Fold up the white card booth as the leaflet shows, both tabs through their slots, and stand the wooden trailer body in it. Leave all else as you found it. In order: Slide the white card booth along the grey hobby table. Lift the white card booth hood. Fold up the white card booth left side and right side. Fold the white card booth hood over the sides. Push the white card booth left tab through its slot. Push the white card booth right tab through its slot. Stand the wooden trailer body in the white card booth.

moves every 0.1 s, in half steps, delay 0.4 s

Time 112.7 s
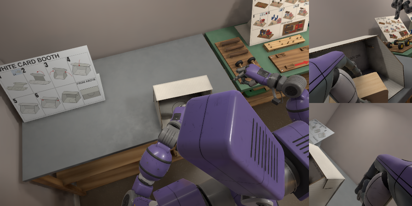C561 R586690392456583535435444552000t521544580i517548625m506544574r490540566e659704313 L535725362546584528496534406043t515486624i521428625m504429626r487428622e476723266

L490508554500464500500
L491510552500464500500
L491512552501466502500e549510529
L492514542501472502500e523502528
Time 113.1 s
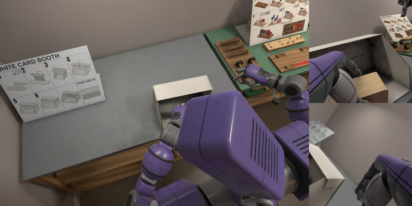C561 R586690392456583535435444552000t521544580i517548625m506544574r490540566e659704313 L534726367543584534507534406043t515486624i521428625m504429626r487428622e482726268

L496518525500482500500e507498517
L498518508e497498502
Lt499478496i500512497r500503499e495498499
L500512500t499477496i500514497m500509497
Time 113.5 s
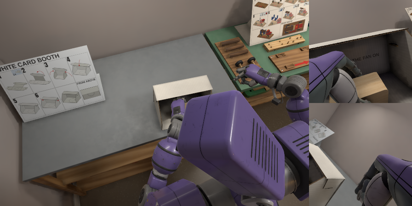C561 R586690392456583535435444552000t521544580i517548625m506544574r490540566e659704313 L531729378533584543529534411043t515486624i521428625m504429626r487428622e492728274

Lt498476495
Li500515496
L500500500500500500500
hold
